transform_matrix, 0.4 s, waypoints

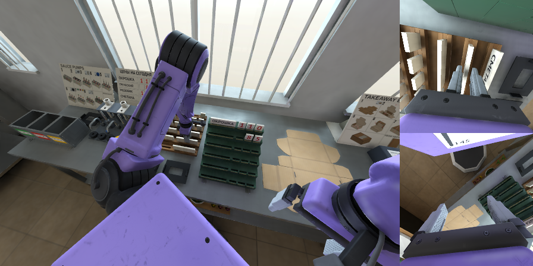R 258 -75 381, 0 0 -100, 0 100 0, 94. L 399 423 64, 0 -1 -100, -86 -51 1, 22. Base. Head 43 51. Camera 105 52 694, 46 43 -78, 68 -73 0
right matrix: -1.000 0.000 -0.001 0.258 0.000 1.000 0.001 -0.075 0.001 0.001 -1.000 0.381; gripper: 0.094
left matrix: 0.510 -0.860 -0.003 0.399 -0.860 -0.510 -0.006 0.423 0.003 0.006 -1.000 0.064; gripper: 0.022
base: 0.000 0.000 0.000
head: 0.753 0.892

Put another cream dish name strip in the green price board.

left matrix: 0.510 -0.860 0.003 0.399 -0.860 -0.510 0.000 0.424 0.001 -0.003 -1.000 0.049
